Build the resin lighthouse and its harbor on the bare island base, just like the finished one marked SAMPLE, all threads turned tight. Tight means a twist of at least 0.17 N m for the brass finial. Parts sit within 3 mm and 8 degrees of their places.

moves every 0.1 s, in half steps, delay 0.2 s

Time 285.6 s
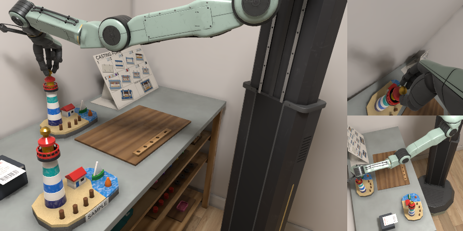C526 R381594533500600500517500599026t515533648i531578650m508578649r487551569e463544478

Rm500500501r500500505
Rt501501500i500499500
Rr500500502
hold
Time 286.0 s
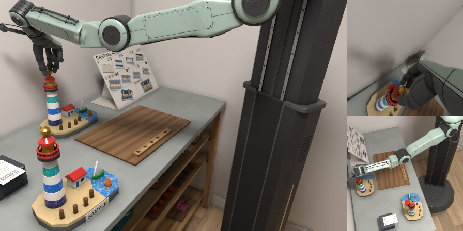C526 R381594533500600500517500599030t518532649i531580650m509580650r487549578e463543478

Rt501499500i500501500m500501500
R502498499t500495500i500505500m500505500
Rt500492500i500508500m500508500
R500498500t500490500i500510500m500510500
Rt500489500i500511500m500510500
Rt500489500i500511500m500511500
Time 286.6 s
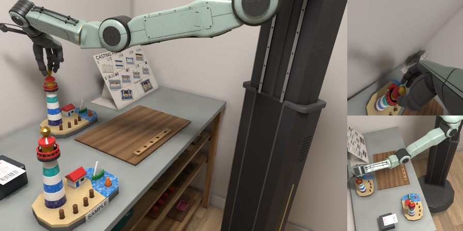C526 R382594533500600500517500599038t519528649i531585650m509585650r487549579e463544478

Rt500490500i500509500m500509500
hold
R500496500
R500480500
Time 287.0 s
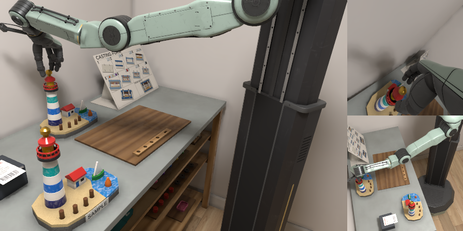C526 R381593533500600500517500599064t519515649i531598650m509598650r487549579e463544478

R500462500
R504442503501500502500
R505428506502500504500
R511426519504500509500
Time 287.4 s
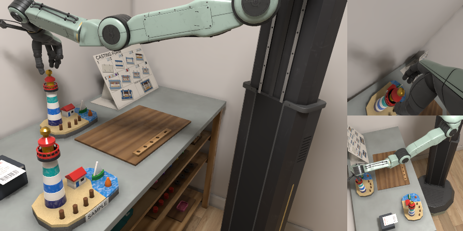C526 R381589533500600500516500599069t519512649i531600650m509600650r487549579e462542479

R518430529507500514500
R523434535508500516500
R523430538509500518500
R520438533508500516500
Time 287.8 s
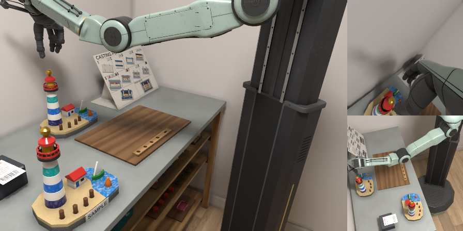C526 R383573537493600504516498599069t519512649i531600650m509600650r487549579e464546480

R517452527506500513500
R511466519504500509500
R506478513503500505500
R503488507502500504500
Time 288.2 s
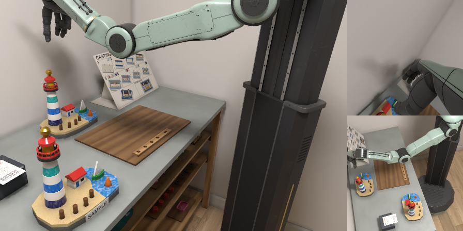C526 R387559545481598509517494598069t519512649i531600650m509600650r487549579e467550484

hold
hold
hold
hold
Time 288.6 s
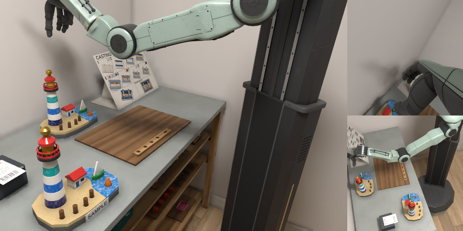C526 R388556547477597510517493598070t519512649i531600650m509600650r487549579e468551485

hold
hold
hold
hold
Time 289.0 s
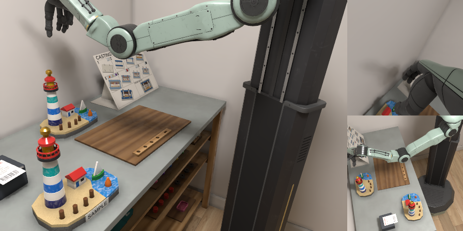C526 R388556547477597510517493598070t519512649i531600650m509600650r487549579e468551485

hold
hold
hold
hold
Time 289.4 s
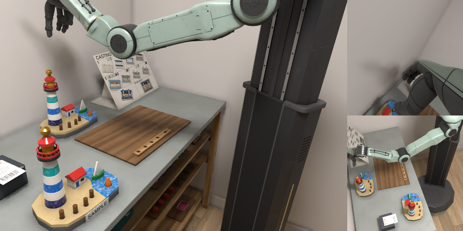C526 R388556547477597510517493598070t519512649i531600650m509600650r487549579e468551485

done
